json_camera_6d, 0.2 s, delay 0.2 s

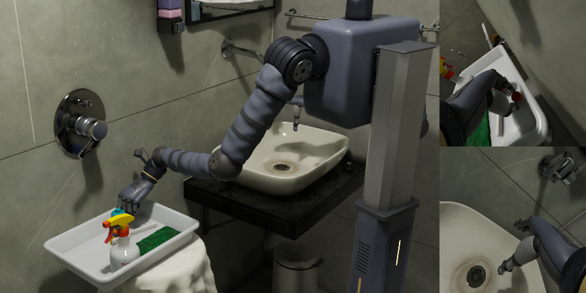R 248 -105 2050, -34 74 58, -72 -60 34, 96, tips 15 -12 123, 21 106 124, 4 106 125, -13 107 122, -28 104 102. L -298 223 1715, -17 90 39, 68 -18 71, 11, tips 15 -28 124, 16 -65 125, 6 -45 63, -10 -42 56, -22 -42 51. Base. Camera 1622, 0 -93 -38
{"right": {"position": [0.248, -0.105, 2.050], "rotation": [-0.604, 0.305, -0.736, -0.722, -0.600, 0.343], "gripper": 0.096, "thumb": [0.015, -0.012, 0.123], "index": [0.021, 0.106, 0.124], "middle": [0.004, 0.106, 0.125], "ring": [-0.013, 0.107, 0.122], "little": [-0.028, 0.104, 0.102]}, "left": {"position": [-0.298, 0.223, 1.715], "rotation": [-0.710, -0.389, 0.587, 0.683, -0.179, 0.708], "gripper": 0.011, "thumb": [0.015, -0.028, 0.124], "index": [0.016, -0.065, 0.125], "middle": [0.006, -0.045, 0.063], "ring": [-0.010, -0.042, 0.056], "little": [-0.022, -0.042, 0.051]}, "base": [0.000, 0.000, 0.000]}

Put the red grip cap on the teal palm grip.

{"right": {"position": [0.248, -0.105, 2.050], "rotation": [-0.604, 0.306, -0.736, -0.723, -0.600, 0.344], "gripper": 0.096, "thumb": [0.015, -0.012, 0.123], "index": [0.021, 0.106, 0.124], "middle": [0.004, 0.106, 0.125], "ring": [-0.013, 0.107, 0.122], "little": [-0.028, 0.104, 0.102]}, "left": {"position": [-0.289, 0.154, 1.686], "rotation": [-0.707, -0.391, 0.589, 0.686, -0.179, 0.705], "gripper": 0.000, "thumb": [0.016, -0.039, 0.122], "index": [0.017, -0.054, 0.122], "middle": [0.006, -0.044, 0.063], "ring": [-0.011, -0.042, 0.056], "little": [-0.021, -0.041, 0.051]}, "base": [0.000, 0.000, 0.000]}
